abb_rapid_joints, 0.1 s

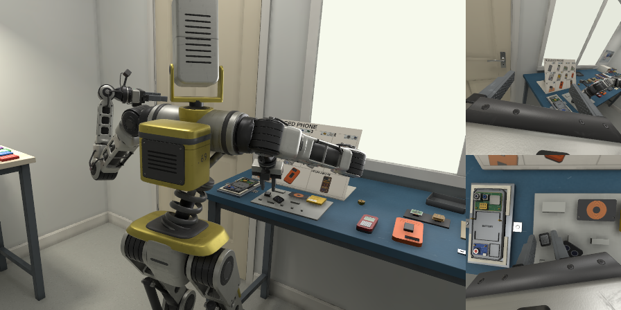R joints 66 46 -84 134 -135 88 78, 377 -124 43, 42 6 -91, 14 -99 0, 31. L joints 7 41 63 130 -70 87 -13, 318 342 361, 77 -64 -7, -64 -77 -1, 110. Torso joints 408. Base. Camera -806 -523 500, 87 41 -26, 44 -90 4
T_ROB_R: MoveAbsJ [65.8,46.1,-84.0,133.7,-134.7,87.7,77.9], vmax, fine, tool0;
T_ROB_R: g_MoveTo 30.5;
T_ROB_L: MoveAbsJ [6.6,40.9,62.9,130.4,-70.0,86.7,-13.3], vmax, fine, tool0;
T_ROB_L: g_MoveTo 110.0;
Set_torso [408.5];
Set_base [0.0,0.0,0.0];

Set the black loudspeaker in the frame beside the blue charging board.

T_ROB_R: MoveAbsJ [65.2,45.9,-84.4,133.4,-135.6,87.6,78.4], vmax, fine, tool0;
Set_base [-0.1,0.0,0.0];
